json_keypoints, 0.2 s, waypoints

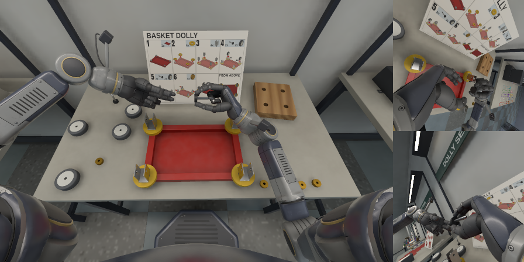R 466 -7 224, 0 100 0, 82 0 57, 18, tips 16 28 125, 24 61 126, 7 60 125, -10 43 56, -22 42 51. L 465 85 237, -22 -96 -16, -60 0 80, 40, tips 15 -19 125, 24 -74 126, 7 -74 125, -10 -40 66, -22 -39 59. Base. Head 0 57. Camera 103 1 598, 54 0 -84, 0 -100 0
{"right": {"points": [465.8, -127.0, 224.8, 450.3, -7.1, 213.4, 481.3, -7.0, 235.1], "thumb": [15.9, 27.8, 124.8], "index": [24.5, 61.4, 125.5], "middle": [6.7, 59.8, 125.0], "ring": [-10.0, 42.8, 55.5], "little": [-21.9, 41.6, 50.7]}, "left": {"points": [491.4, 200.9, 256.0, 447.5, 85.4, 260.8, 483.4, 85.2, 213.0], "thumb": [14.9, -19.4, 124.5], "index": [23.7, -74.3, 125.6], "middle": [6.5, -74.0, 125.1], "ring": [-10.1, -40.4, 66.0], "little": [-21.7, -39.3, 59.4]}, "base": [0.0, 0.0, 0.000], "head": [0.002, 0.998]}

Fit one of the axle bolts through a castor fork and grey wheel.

{"right": {"points": [466.1, -127.1, 224.9, 456.4, -7.1, 217.5, 475.3, -7.0, 230.7], "thumb": [18.5, 47.3, 119.4], "index": [22.3, 50.7, 121.8], "middle": [5.8, 52.6, 122.2], "ring": [-10.1, 43.0, 55.2], "little": [-21.5, 41.6, 50.8]}, "left": {"points": [480.3, 190.0, 242.1, 449.6, 71.1, 257.3, 480.5, 71.8, 205.6], "thumb": [14.7, -18.9, 123.9], "index": [23.4, -74.8, 125.6], "ring": [-10.1, -40.4, 65.9], "little": [-21.4, -39.4, 59.4]}, "base": [0.0, -0.1, 0.000]}
